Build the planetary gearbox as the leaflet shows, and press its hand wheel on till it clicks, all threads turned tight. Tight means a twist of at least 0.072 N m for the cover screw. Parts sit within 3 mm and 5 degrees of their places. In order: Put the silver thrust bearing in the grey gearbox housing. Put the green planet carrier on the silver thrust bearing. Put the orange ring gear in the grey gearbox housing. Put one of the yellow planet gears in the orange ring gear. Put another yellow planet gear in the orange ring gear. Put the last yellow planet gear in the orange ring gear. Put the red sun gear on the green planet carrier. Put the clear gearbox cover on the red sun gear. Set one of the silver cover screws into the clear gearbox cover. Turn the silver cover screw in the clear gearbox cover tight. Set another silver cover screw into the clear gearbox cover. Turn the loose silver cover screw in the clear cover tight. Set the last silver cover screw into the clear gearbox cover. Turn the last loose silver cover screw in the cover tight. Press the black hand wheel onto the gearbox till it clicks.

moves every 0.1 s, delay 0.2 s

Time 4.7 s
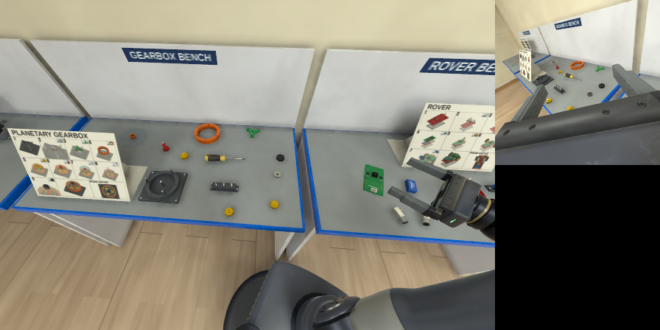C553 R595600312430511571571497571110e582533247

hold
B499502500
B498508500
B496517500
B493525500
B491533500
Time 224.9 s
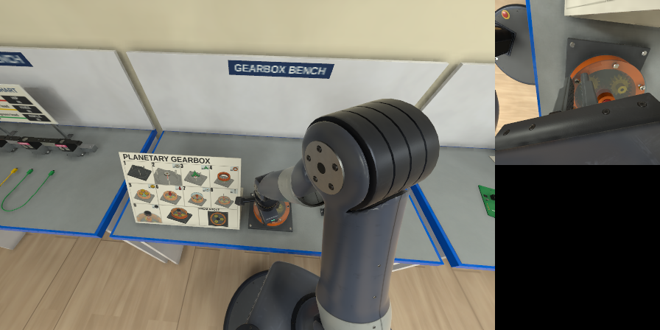C553 R517674317500600500459500591015e531540282

R501499499500445499500
R500499499500445500500
R501500500500444500500
R501500500501445500500
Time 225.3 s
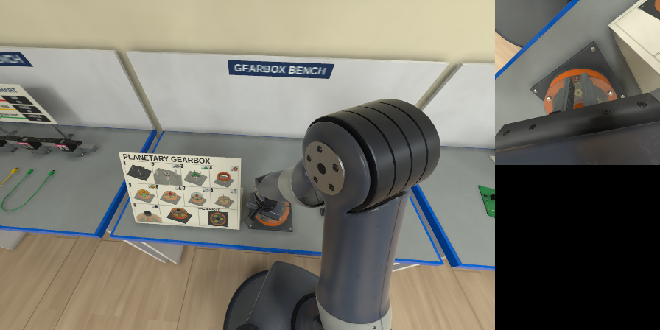C553 R517674317500600500405500531015e531540282

R501499499501445499500
R501499499500445499500
R500499499500445499500
R501500500500444500500
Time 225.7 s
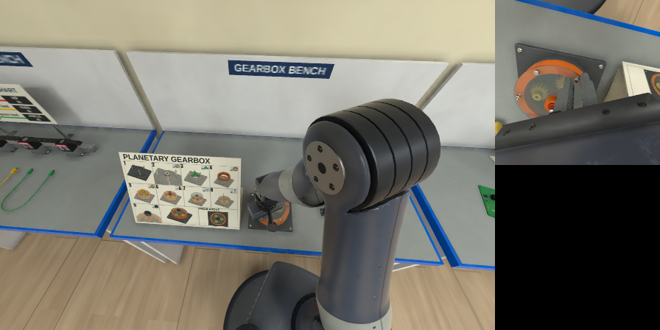C553 R517674317500600500413500450015e531540282

R501499499500445500500
R501499499500445500500
R500499499501444500500
R501500500501445499500
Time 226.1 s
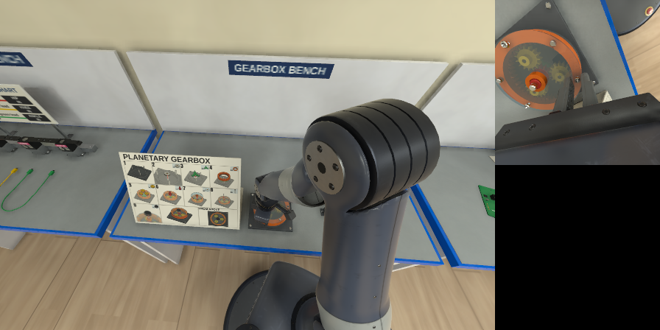C553 R517674317500600500478500402015e531540283

R501500499501445499500
R501499499500445500500
R501499499500445500500
R501499500501445500500
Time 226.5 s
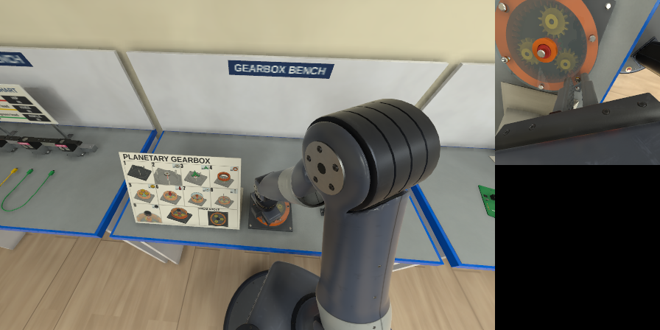C553 R517674317500600500558500419015e531540282

R500500500501447499500
R500499499500459499500
R501499499500473500500
R501499499500486500500
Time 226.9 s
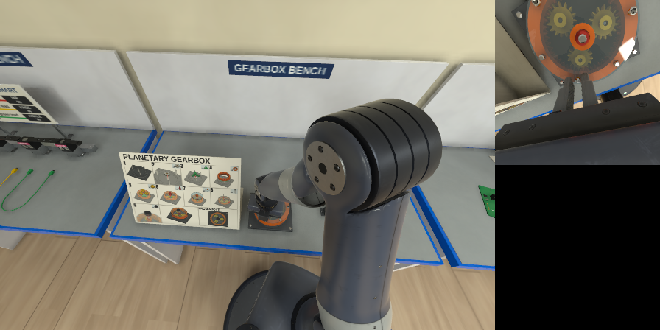C553 R517674317500600500599500487015e531540282

R501500499500496500500
hold
R501500500500500500485
hold
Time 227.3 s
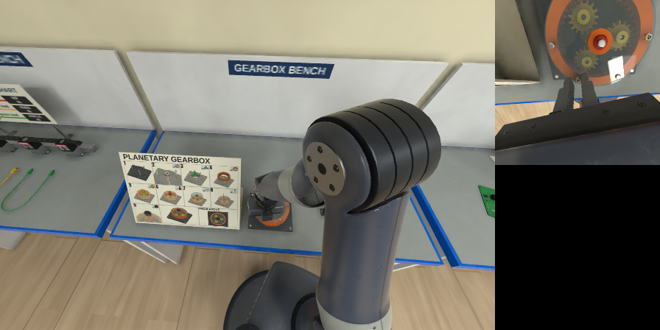C553 R517674317500600500599500513015e531540282

R501499499
hold
hold
hold
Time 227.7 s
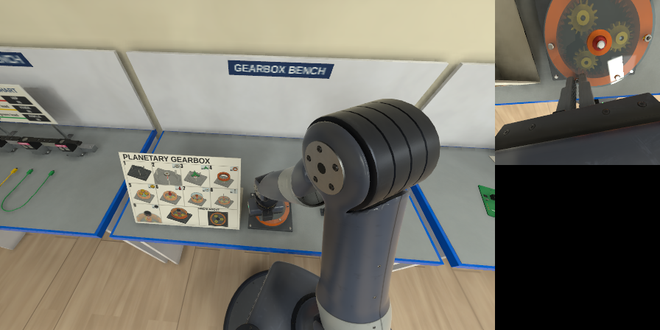C553 R517674317500600500599500513008e531540282

R500499499500506501500
R500499499500513501500
R500499499500521501500
R500499499500527500500
R500499499500530500500
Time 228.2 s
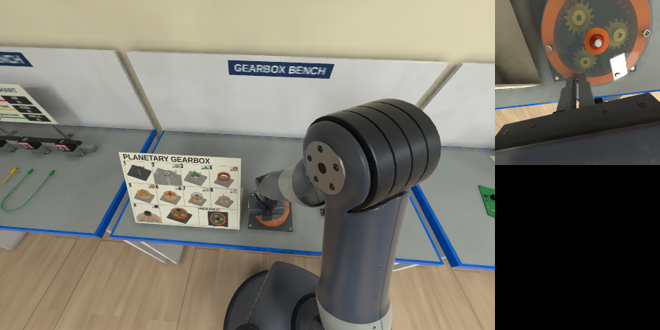C553 R517674317500600500600500504008e531540282

R500499499500530501500
R500499499500530501500
R499499499500529501500
R499499499500522501500
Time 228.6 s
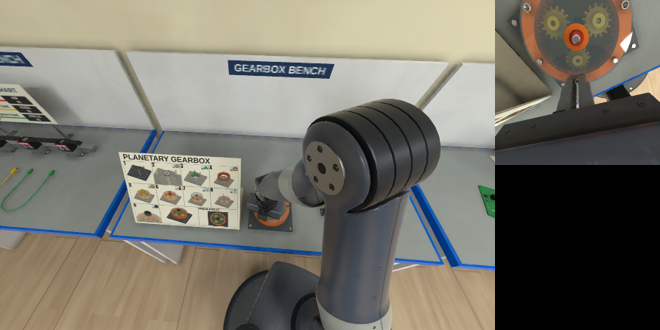C553 R517674317500600500593500462008e531540282

R499499499500514501500
R499499499500511500500
R500499499500496500500
hold
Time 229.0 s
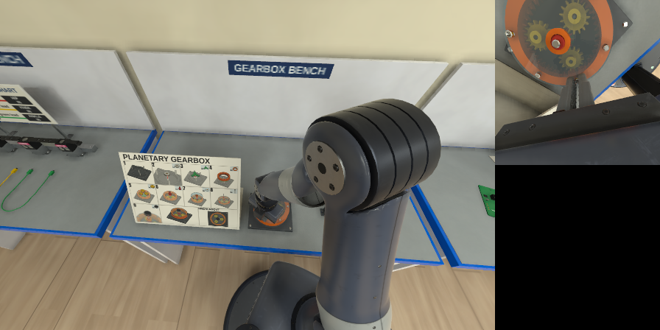C553 R517674317500600500575500434008e531540282

hold
hold
hold
R501499499500516501500
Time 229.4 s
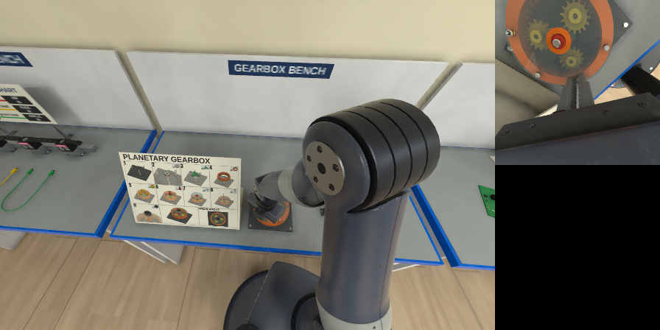C553 R517674317501600500577499437007e531540282

R501499499500534501500
R500499499500541500500
R500500499500541500500
R500500499500541501500
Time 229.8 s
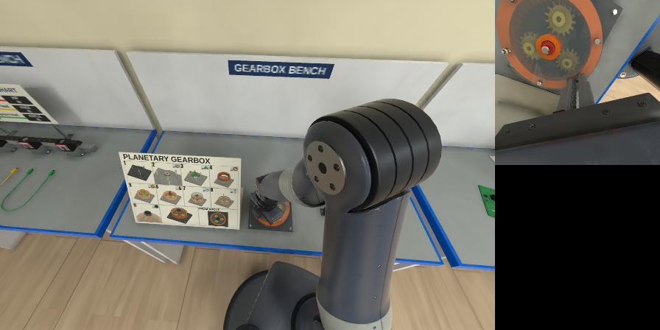C553 R517674317500600500553500415008e531540282

R501500500500541501500
R501499500500541500500
R501499499500540500500
R500500499500531501500
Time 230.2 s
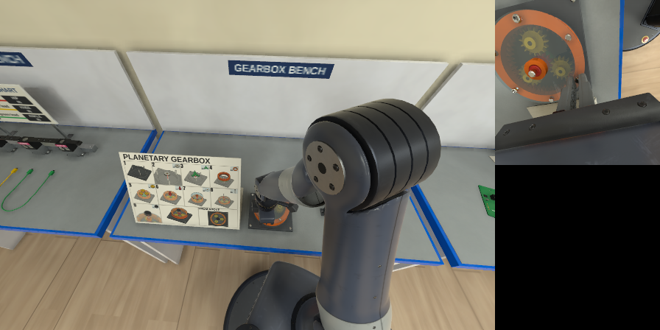C553 R517674317500600500495500400008e531540283

R501500499500520501500
R501500499500510500500
hold
hold
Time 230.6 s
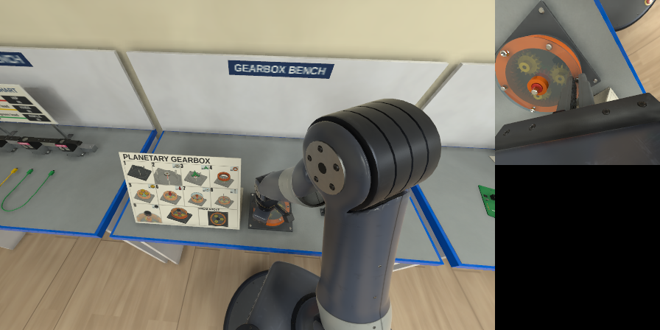C553 R517674317500600500456500410008e531540282

R501500499500500500510
R501500499500500500508
hold
hold
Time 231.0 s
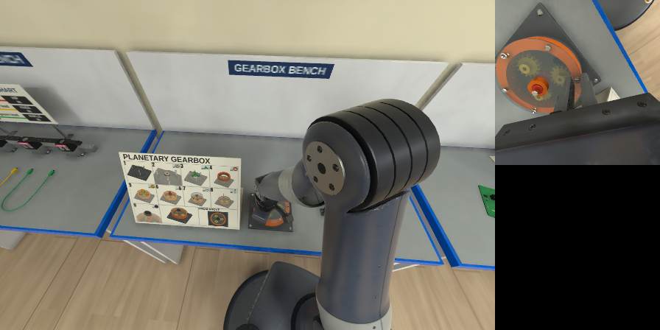C553 R517674317500600500455500411017e531540282

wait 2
R501499500500499500500
R501499500500498500485
R501499499500498500500
R500499499
hold
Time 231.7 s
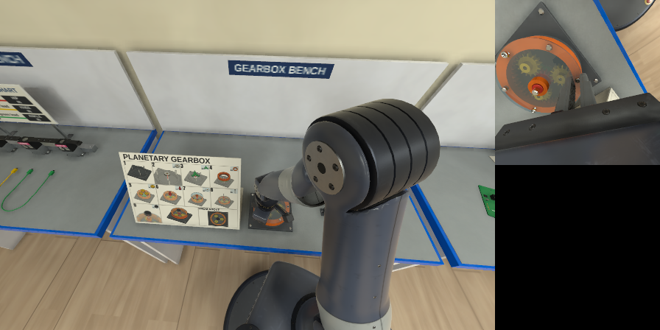C553 R517674317501600500456500410009e531540283

hold
hold
R501499500500506500500
R501499500500512501500
R501499500501520501500
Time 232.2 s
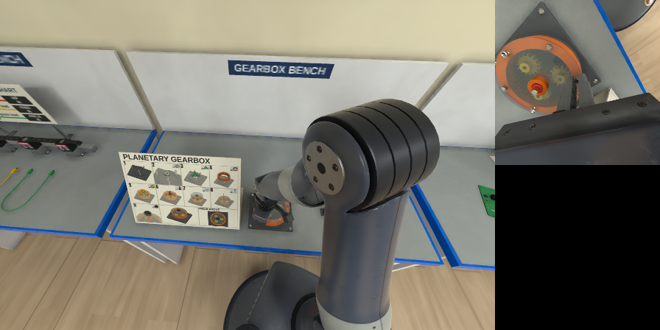C553 R517674317501600500456500410007e531540283

R501499499500498500500
hold
hold
hold
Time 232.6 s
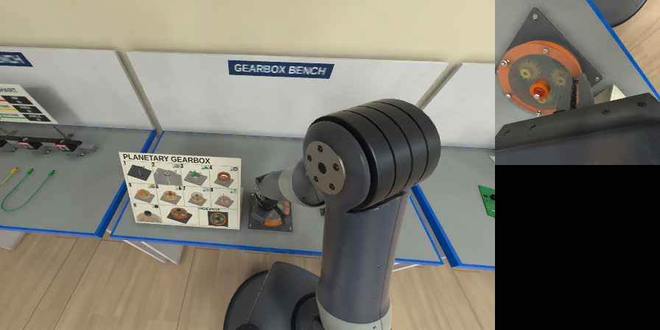C553 R517674317500600499450500413008e531540283

hold
R501500499500515500500
R501500499500529500500
R501500500500534500500
R500500500500534500500
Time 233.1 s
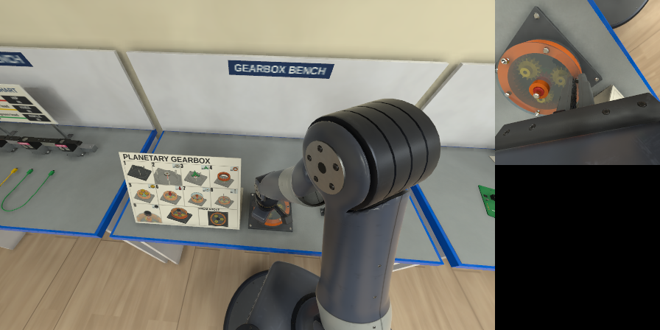C553 R517674317500600499444500417008e531540283

R500500500500527500500
R501500499500517500500
R501500499501509500500
hold
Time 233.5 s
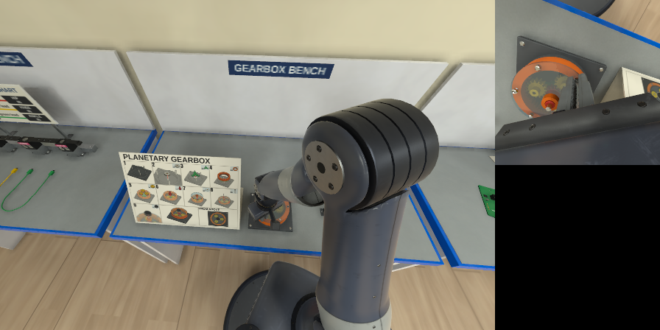C553 R517674317501600499413500452007e531540283

R501500499500500500500
hold
R501500499500500500510
R501500499500500500508
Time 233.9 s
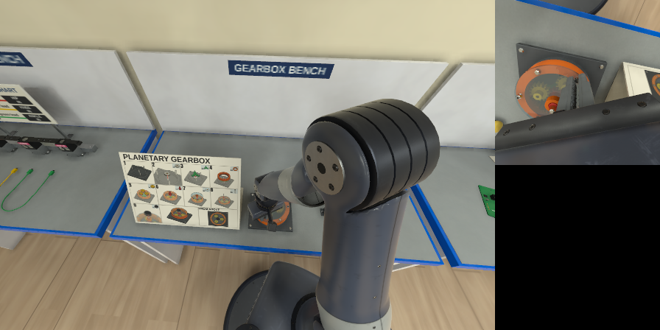C553 R517674317501600500409501459008e531540283

hold
hold
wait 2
R501499500500478500500
R501499500500457500500
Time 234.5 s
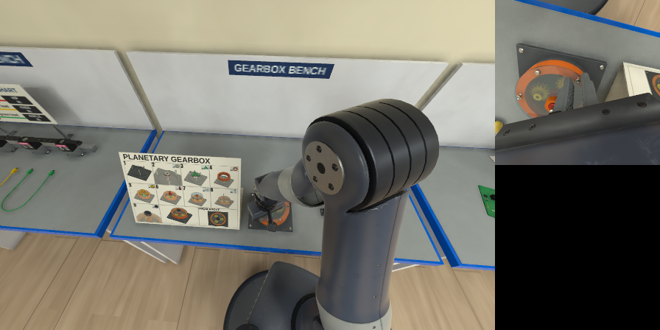C553 R517674317501600500409501459016e531540283

R500499499500450500500
R500499499500449500500
R501499499500449500500
R501500499500448500500
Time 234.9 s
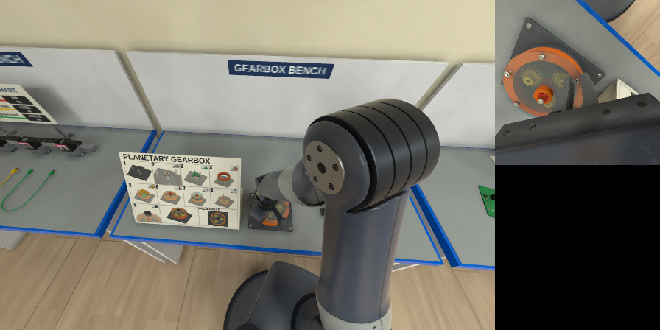C553 R517674317501600500440500420016e531540283

R501500499500449500500
R501499499500449500500
R501499500500449500500
R501500500500449500500
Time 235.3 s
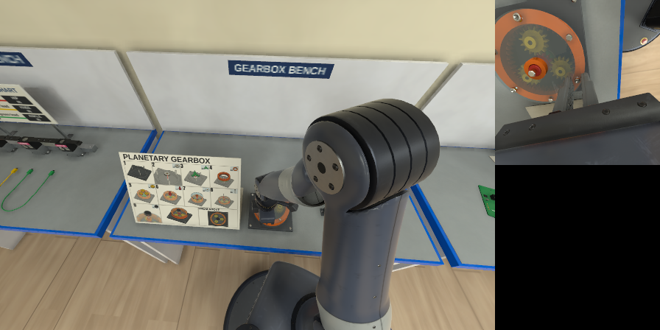C553 R517674317500600499514499401016e531540283

R501500499500449500500
R500499499501449500500
R500499499501449500500
R501500499500452500500
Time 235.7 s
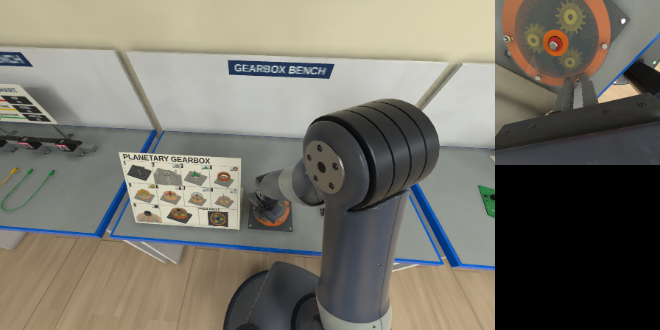C553 R517674317500600499579499439016e531540283

R501500499500462500500
R501499500500474500500
R501499499500487500500
hold
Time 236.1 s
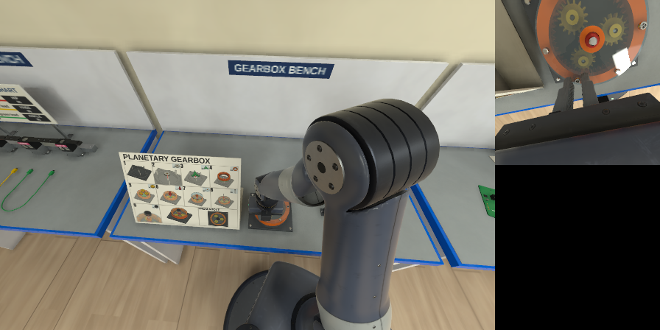C553 R517674317500600499600500503016e531540283

hold
R500499500500501500485
hold
R501500499
